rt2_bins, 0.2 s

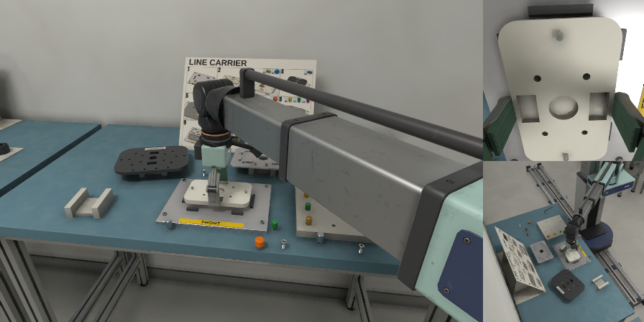R 522 -620 878, 0 0 -100, -1 100 0, 89. Base. Camera 385 -22 1279, 12 -88 -46, -99 -14 0

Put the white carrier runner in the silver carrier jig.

0 128 128 124 128 128 128 45 128 128 128
